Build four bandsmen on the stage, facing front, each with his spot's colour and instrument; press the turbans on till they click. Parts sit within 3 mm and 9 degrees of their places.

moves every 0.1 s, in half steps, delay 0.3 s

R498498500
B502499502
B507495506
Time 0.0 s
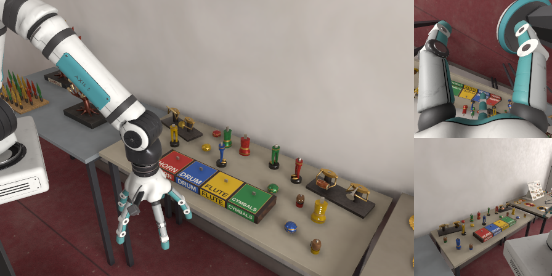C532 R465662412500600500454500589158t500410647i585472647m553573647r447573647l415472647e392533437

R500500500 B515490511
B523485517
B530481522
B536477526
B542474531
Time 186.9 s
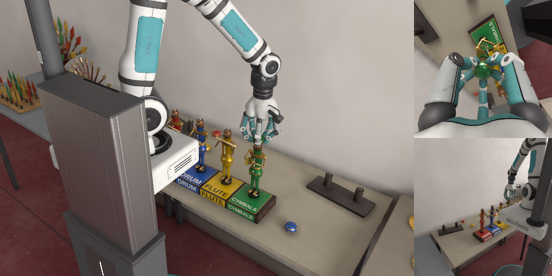C532 R541657498500600500414500552035t500476646i523492646m515521647r485522646l476492646e470527471

Ri501500500m500501500r500501500l499500500
hold
Rt500500499i500500499m500500499r500500499l500500499
Rt500497499i502499499m501501499r499501499l498499499
Rt500491500i507498500m504505499r496505500l493498500
Rt500488500i511497500m507508499r492509500l488496500
Rt500490501i510497501m506508500l490497501
Rm504505501r496504501l494498501
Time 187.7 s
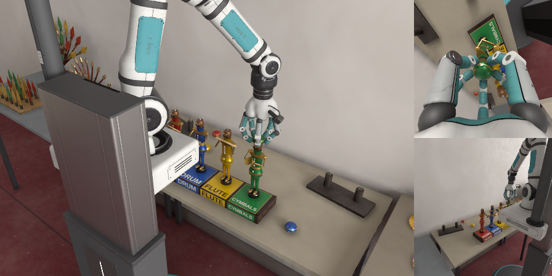C532 R540658498500600500414500552040t500473646i526491645m516523646r484524646l473491645e470527471

Rr499501501l499500501
R500498500
R500484500
R501466496
R507444487500502500500
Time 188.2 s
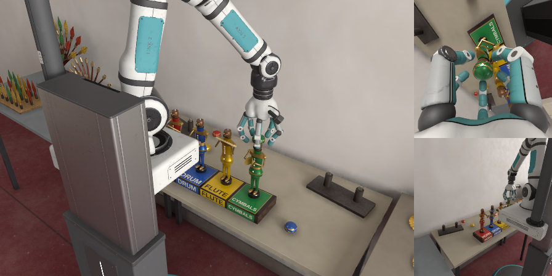C532 R540658498500600500414500552062t500461647i536488646m523532647r477532647l463488647e470527471

R518430473500504500500
R540442450502506500500
R560470425500510500500
R570514417500512500500
R568554419500512500500
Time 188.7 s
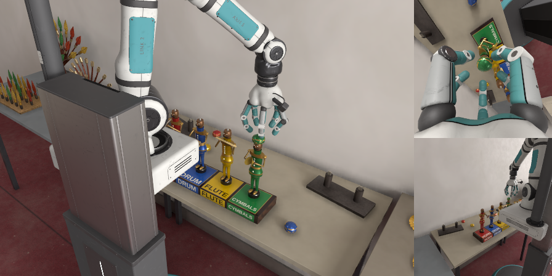C532 R544645494500600500416500554062t500461647i537488646m523532647r477532647l463488647e464526468

R557586431498512500500
R543606446498512500500
R532616460498512500500
R526622469498512498500
R518626475500512498500
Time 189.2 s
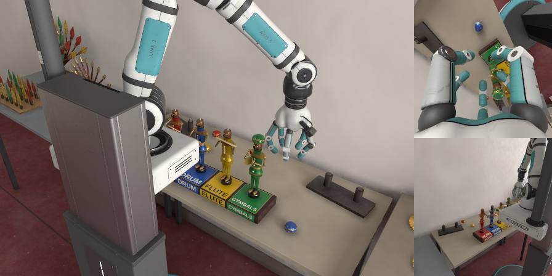C532 R561656474500600501422499563062t500461647i537488646m523532647r477532647l463488647e479529467

R513628480500514498500
R509628488498514498500
R504622493498512498500
R501606496500508498500
R498586498
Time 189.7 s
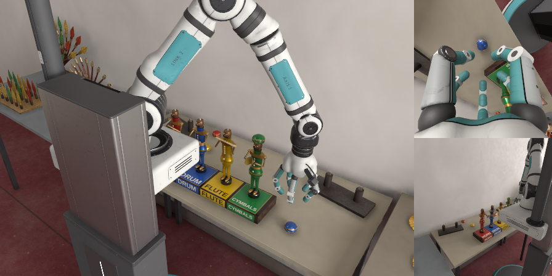C532 R567690466499600501431499572062t500461647i537488646m523532647r477532647l463488647e507542466

R498560500500502498500
R498536500
R498516500
hold
hold
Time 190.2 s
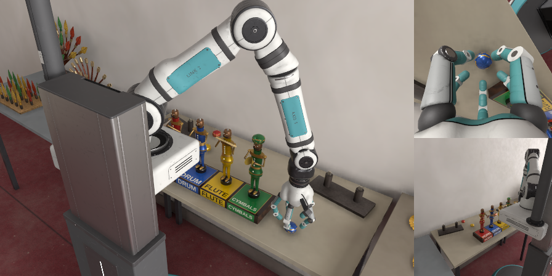C532 R568715465500600501435499576062t500461647i537488646m523532647r477532647l463488647e525558465

hold
hold
hold
R496498501
hold
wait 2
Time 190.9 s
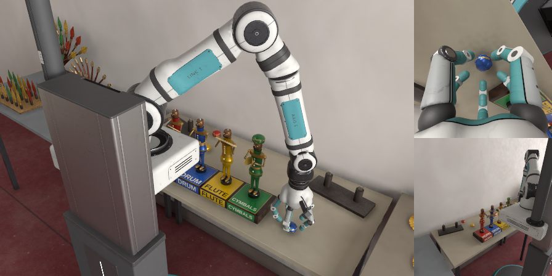C532 R568716465500600501435500576062t500461647i537488646m523532647r477532647l463488647e526560465

R500506498t500504500i498501501m498497500r503497500l503501500
R500514498498500502500t500505500i496501501m497496500r503496500l505501500
R500518498t500505500i496502500m497495500r503495500l505501500
R500518500t500505500i494502500m497495500r503495500l505502500
R498518500t500505500i494502500m497495500r503495500l505502500
R498514500t500505500i495502500m497496500r504495500l505502500
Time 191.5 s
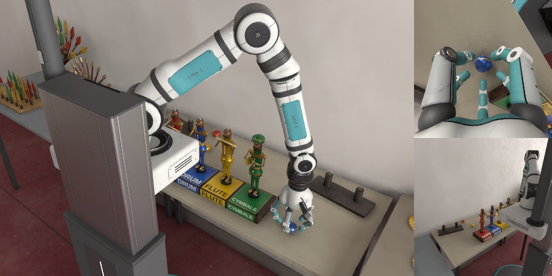C532 R568718465500600500435500576056t500464647i535488647m521530647r479530647l466489647e527561465

R498508500t500505500i494502500m497496500r504495500l505502500
R498504500t500505500i494502500m496496500r504495500l505502500
Rt500505500i494502500m496495500r504495500l505502500
Rt500501499i498501499m499498499r502498499l502500499
Rt500510495i485505492m491487492r510487492l515504493
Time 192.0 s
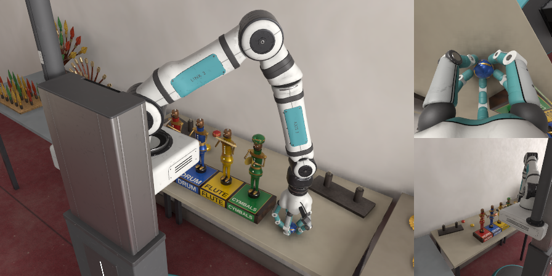C532 R568722465499600500434500576040t500472647i527491647m517523647r483522647l473491647e530565465

Rt500520489i472509483m483477483r517476482l527508483
Rt500526484i465511475m479471476r522470474l534511476
Rr521471476
Rt500525485r521472476
R498496500
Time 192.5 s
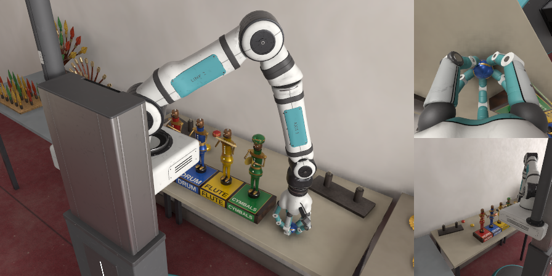C532 R568722465499600500434500576034t500475646i524492646m515521646r485519646l476492646e530565465

R498482500
R498464500
R496436501
R495412503
R490392506500502500500
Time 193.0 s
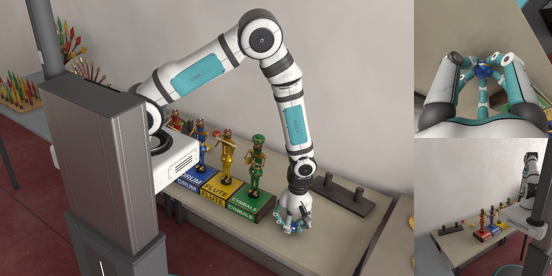C532 R568720465499600500435500576033t500476646i523492646m514521646r486520646l476493646e529564465

R488380509500504500500
R482376514
R477378519500502500500i467512476m481471477r521471476l533509477
R472382524
R464384531500502502500
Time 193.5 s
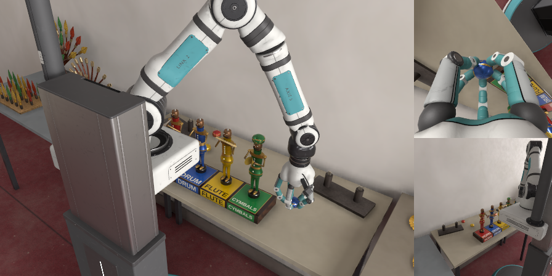C532 R566693467500600500436500577033t500476646i523492646m514521646r486520646l476493646e513546466

R457388537500504502500
R451394544
R443406553502502502500
R435416561502502502500
R427430570500502502500
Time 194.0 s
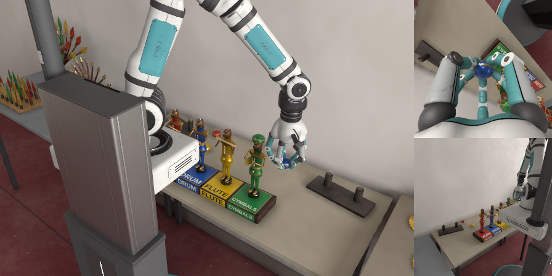C532 R556661476501600499438501578033t500476646i524492646m514521646r486519646l476493646e484530468

R417446576500502502500
R414466579502504502500
R412484582
R411496584502502502500
R409502586
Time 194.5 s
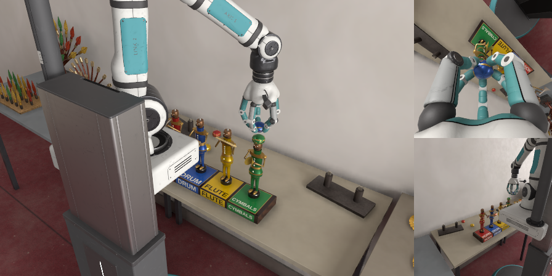C532 R536641494501600499440501580033t500476646i524492646m514521646r486519646l476493646e457526465

R409508586502502500500
R411514584502504500500m482471478l533508478
R412522582
R416528579502502502500
R432536565
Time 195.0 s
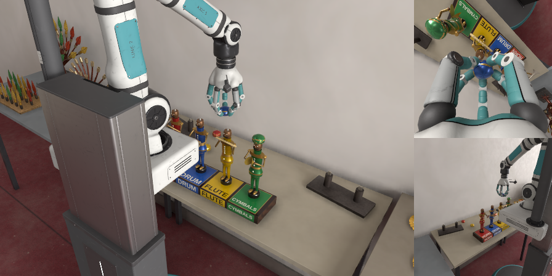C532 R511641517501600499442502581033t500476646i524492646m514521646r486519646l476493646e448526458

R450542548
R473540527
R492530508
R500516498
hold
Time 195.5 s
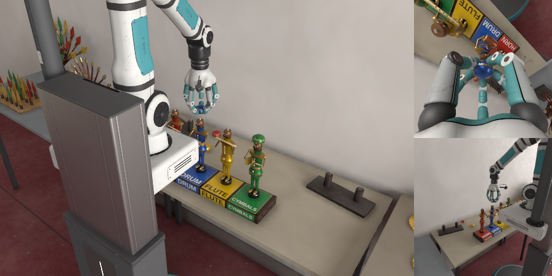C532 R492650535501600499443501582033t500475646i524492646m515520646r486519646l476493646e455526462

hold
hold
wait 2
R504500499
hold
hold
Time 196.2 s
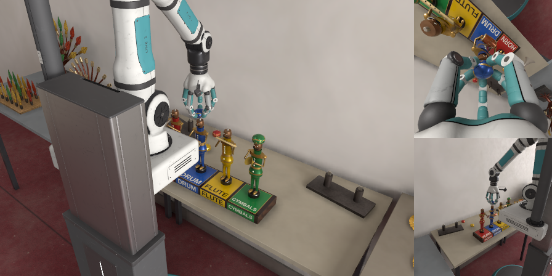C532 R492653535500600499443501582033t500475646i524492646m515520646r486519646l476493646e456526465

hold
R502502498502500500500
R502504498
R500508498
R500510498
R502512498
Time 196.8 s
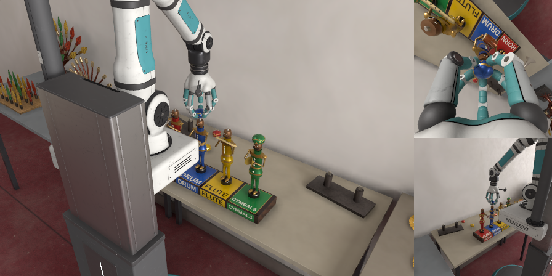C532 R493654535500600500443500582033t500475646i524492646m515520646r486519646l476493646e457526466

R502512498
R500514498
R500516498i467513476m483470478r520471476
R501516496
R501522496
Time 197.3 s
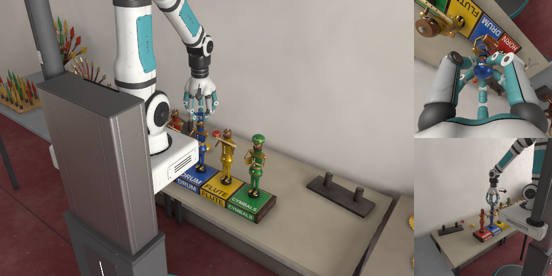C532 R493657535500600500443500582033t500475646i524492646m515520646r486519646l476493646e458526468

R500526498i466511476m480472477r521472476l533510477
R498528498
R499528496
hold
R501520496
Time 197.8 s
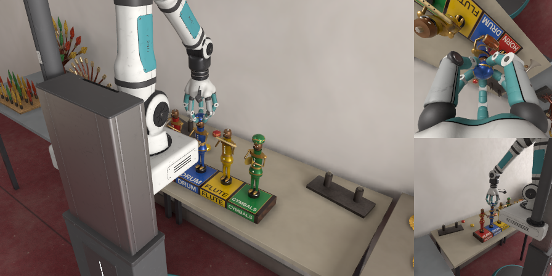C532 R493658535500600501443500582033t500476645i523492645m514520645r486519646l477493645e459526470

R501512496
R500502498
R498496498
R500490498
R500486498
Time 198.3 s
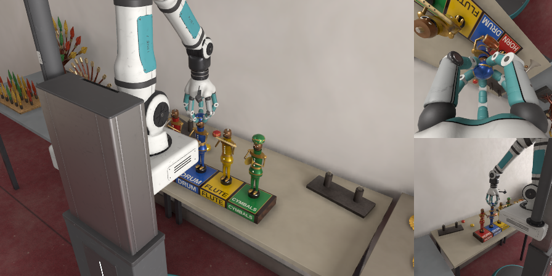C532 R493658535500600500443500582033t500476645i523492645m514520645r485519646l476493645e458526469

R500488498
hold
hold
R502500498
hold
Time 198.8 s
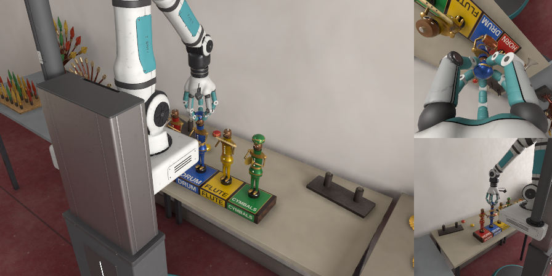C532 R492656535500600500443500582033t500476645i523492646m514520645r485519646l476493645e457526467

R500506498
R500512498
R500512498
R502508498
hold
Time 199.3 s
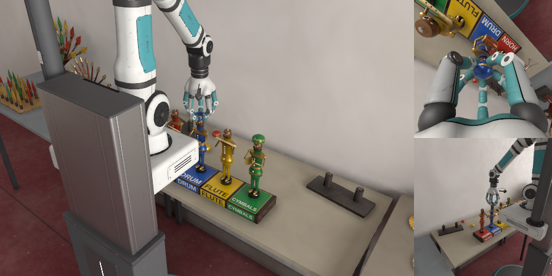C532 R492657535500600500443500582033t500476645i523492646m514520645r485519646l476493645e458526468

hold
Rt500519490i474509484m484478485r517478484l526508485
Rt500507497i490503496m494492496r506492496l510503496
Rt500499500i500500501m500499500r500499500l501500500
Ri500499500m500500499r500500499l500500499
Ri500500499m500500499r500500499l500500499
Rt500500499i500500499l500500499
Rt500498499i502500499m501502500r499502500l498499500
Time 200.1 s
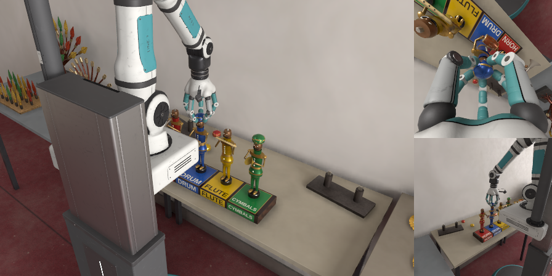C532 R493658535500600500443500582036t500474646i525491647m515522646r485521646l475493646e458526469

Rt500492500i507498500m504505500r495507500l493497500
Rt500487501i512497500m508510501r492511501l489496501
Rt500490501i510497501m506508501r494509501
Rt500496501i505499501m504504501r497505501
hold
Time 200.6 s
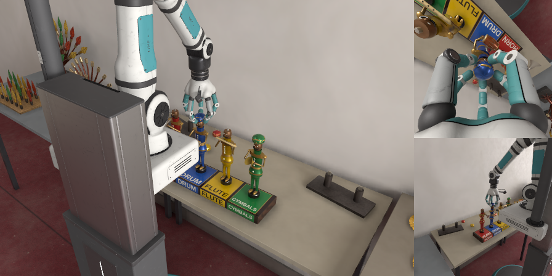C532 R493658535500600500443500582047t500468646i530490646m518525645r482525646l471491646e459526469

R500496498
R500486498
R500470500
R504452509
R507444524
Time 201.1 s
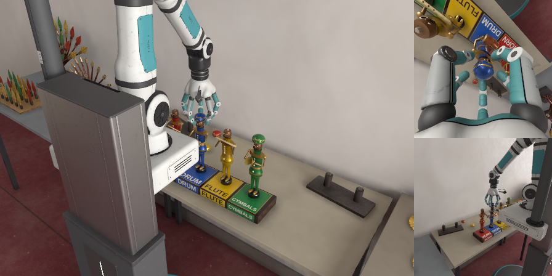C532 R493658535500600500443500582062t500461647i537488647m523531647r477532647l463488646e458526469

R514458556502502500500
R521478589502502498500
R525500608502502498500
R525514614505504497500
R525524614505504497500
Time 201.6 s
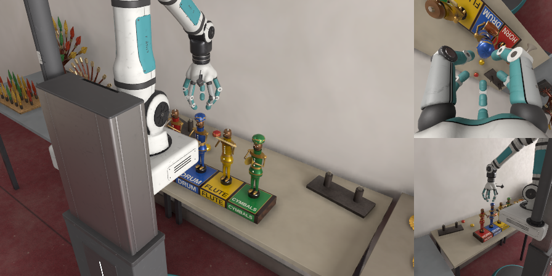C532 R495646545500600501444499583062t500461647i537488647m523531647r477532647l463488646e457526467

R526534611505504497500
R525548606505504497500
R522558601507504497500
R522568593507504497500
R520578584507502497500
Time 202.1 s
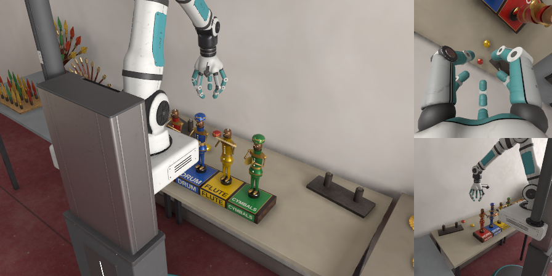C532 R501653576503600503446499584062t500461647i537488647m523531647r477532647l463488646e468531494

R518588576507502495500
R516596567505504495500
R512604554505504497500
R511610543507504497500
R509612533507504497500
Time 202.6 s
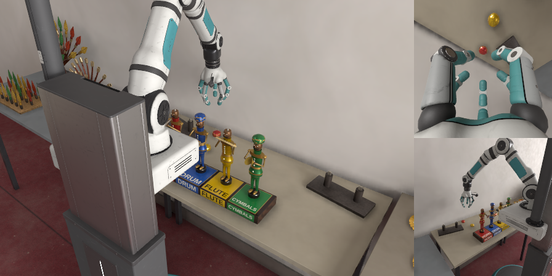C532 R506675601505600507449497586062t500461647i537488647m523531647r477532647l463488646e476547519

R505610522507502497500
R504596511
R502576502
R500552498
R501534496
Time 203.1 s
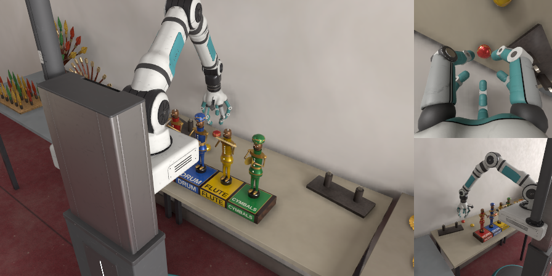C532 R509705612508599510451495587062t500461647i537488647m523531647r477532647l463488646e481568537

R500514498
R500504498
hold
R501498496
hold
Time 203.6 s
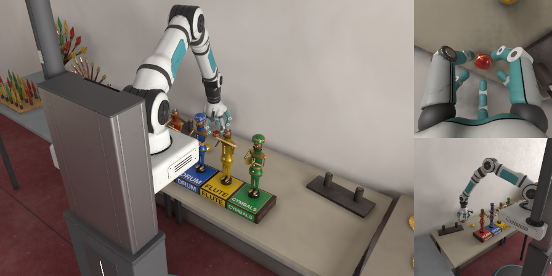C532 R509716613508599511451494587062t500461647i537488647m523531647r477532647l463488646e482577541

hold
hold
R499496496
hold
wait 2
R502504498t500504500i496501500m498497500r502496500l503501500
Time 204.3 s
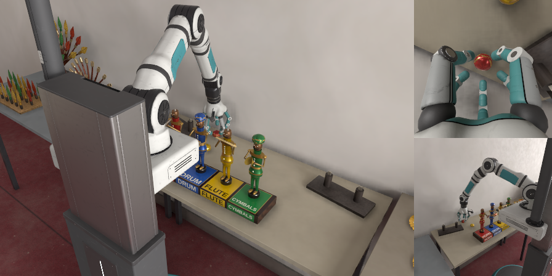C532 R509716612508599511451494587062t500461647i537488647m523531647r477532647l463488646e482577541

R502512498500502498500t500505500i495502500m497496500r503495500l504501500
R502518498t500505500i495502500m497496500r503495500l505501500
R500518498t500505500i494502500m497496500r504495500l505501500
R500516498t500505500i494501500m497496500r504495500l504501500
R500514498t500505500i494501500m497496500r504495500l504501500
R500508498t500505500i494502500m497496500r504495500l504501500
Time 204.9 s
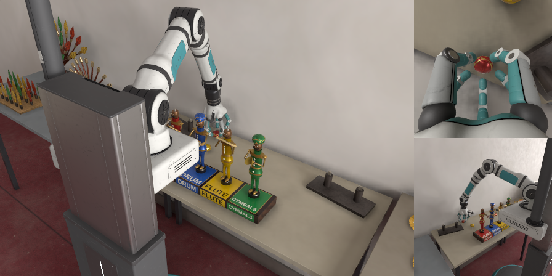C532 R509718613509599511452495587053t500466647i533490647m521528647r480528647l467489646e482579542

R500504498t500505500i494502500m497496500r504495500l504502500
Rt500505500i497501499m497496500r502497499l504502500
Rt500500499i500500499m497496500r501499499l505502500
Rt500506497i491503496m496494497r506492496l506502497
Rt500516492i477508488m487483488r515480487l519506489
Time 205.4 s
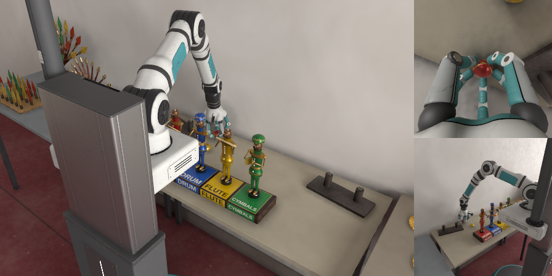C532 R509722613509599511452495588037t500474647i525492648m516522647r484522648l473491647e483582543

Rt500524487i467511479m481474480r521472479l530509481
Rt500520490i473509484m485479485r517476483l524507486
Rt500519490i474509485r517477484
R500496498
R501482496
R499464496
R496436491
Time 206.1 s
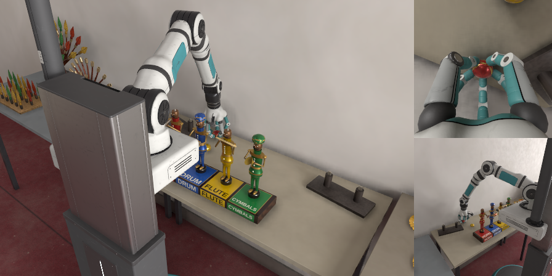C532 R509722613509599511452495588034t500475646i523492646m514520646r485520647l475492646e483582543

R491412484500502500500
R483394474t500520489i473510483m485478484r518475482l526507485
R476388462500504500500t500521488i471510482m484476483r519474481l527508484
R469388454500504500500t500524487i468511479m482474480r521472478l530509481
R465392447500504500500t500526485i465512476m481471477r522469475l533509478
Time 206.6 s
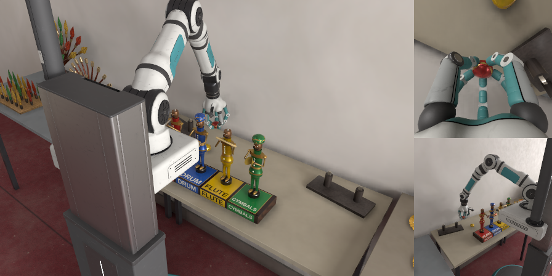C532 R508706610509599511453494588034t500475646i523492646m514520646r485520647l475492646e481571539

R460398440498504502500
R456402433498504502500
R453406428
R449412425500504500500
R446418420
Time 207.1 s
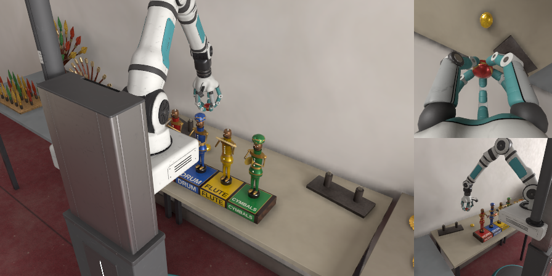C532 R498677596509599511456494590033t500476646i523492646m514520646r485520647l475492646e473547520

R443426415498504502500
R440438411498504502500
R437450408498504502500
R440470411498504502500
R446488420
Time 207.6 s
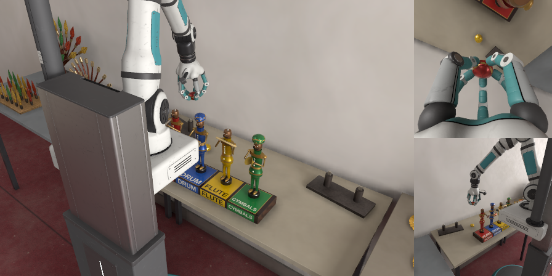C532 R483655575510599511459494591033t500476646i523492646m514520646r485520647l475492646e462530493

R460502440
R474510459
R488516479500502500500
R495516493
R500510498
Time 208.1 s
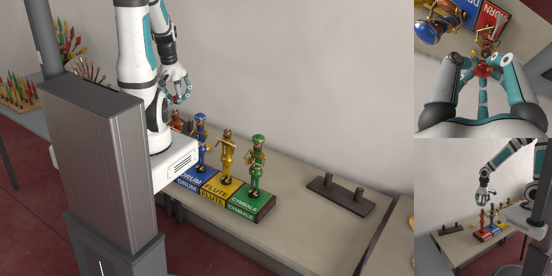C532 R469650554510599510461494592033t500476646i523492646m514520646r485520647l475492646e457526469

hold
Rt500526484i466513476l533508478
hold
hold
hold
hold
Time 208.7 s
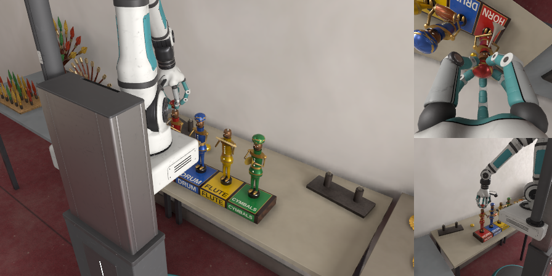C532 R468653553510599510462495592033t500476646i523492646m514520646r485520647l475492646e457526468

R502500500
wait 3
R499500496
R499502496500500502500
R499504496
R501508496
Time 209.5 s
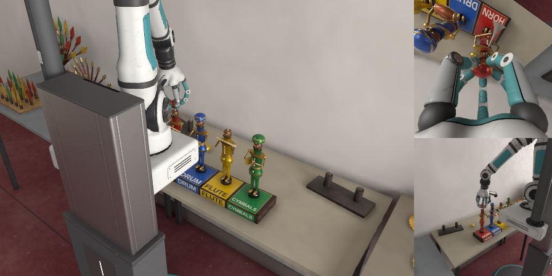C532 R468653553510599510462495592033t500476646i523492646m514520646r485520647l475492646e457526469

R500510498m482470476l533507478
R502510498
R502512498
R501516496
R501522496
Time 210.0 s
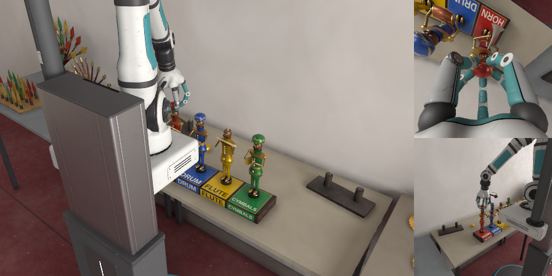C532 R468655553509599510462494592033t500476646i523492646m515520646r485520647l475492646e457526470

R501528496i465512475m480472477l532510479
R501532496
R503536497
R503536495
hold
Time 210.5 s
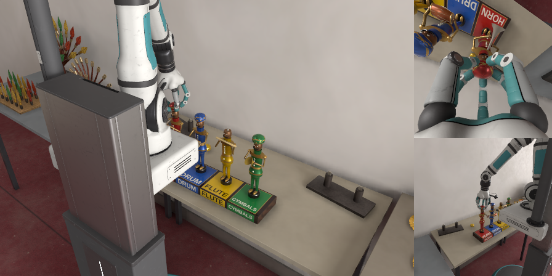C532 R468656553510599511462494592033t500476646i523492646m514520646r486520646l476493645e457526471

R503528495
R503518497
R501510496
R501502496
R503496497
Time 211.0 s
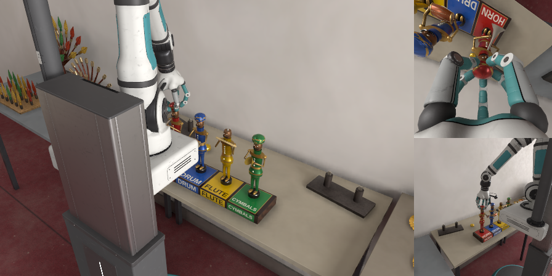C532 R468656553510599511462494592033t500477645i523493646m514521646r485521646l476494645e457526471

R503492497
R502492498
hold
hold
hold
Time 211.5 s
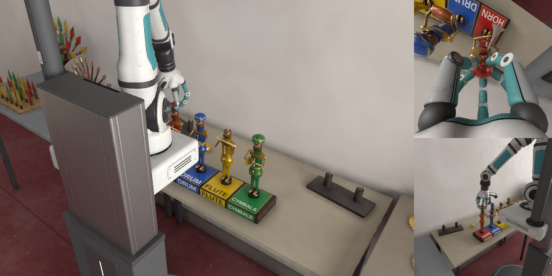C532 R468655553510599510462495592033t500476645i523492646m514520646r485520647l475493645e457526470

R500510498
R501522496
R500522498
R500518498
R501524496
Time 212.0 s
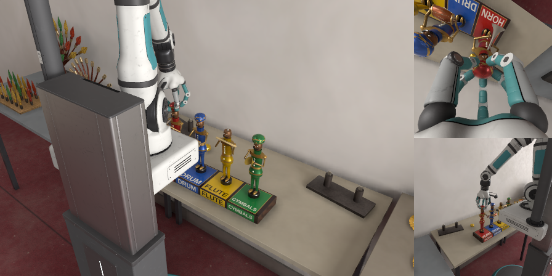C532 R468656553509599510462495592033t500476645i523492646m514520646r485520647l475493645e457526471

R503530497
R503532497
R501528496
R501518496
R503506497
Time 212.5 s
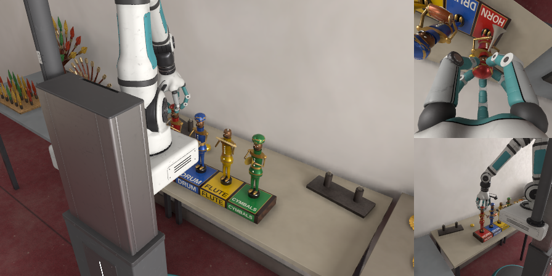C532 R468658553510599511462494592033t500476645i522493645m514521645r485520647l475493645e457526473

R503496497
R502490498
R502484498
R500482498
hold
